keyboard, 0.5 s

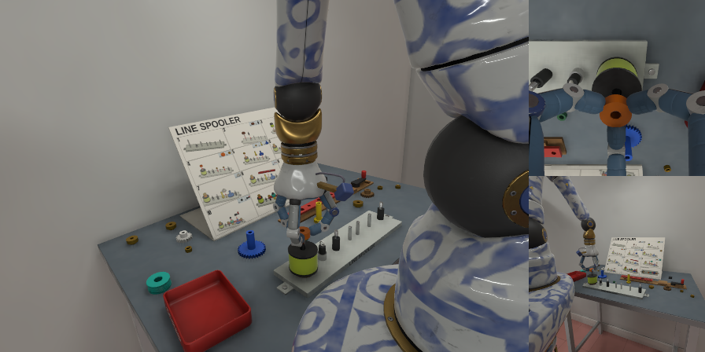R 47 296 468, 0 100 0, -98 0 -18, 22, tips 0 -20 132, 16 9 132, -16 9 132. Base. Camera 1185, -3 35 94, 100 8 0

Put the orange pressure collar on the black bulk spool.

> f6 x15
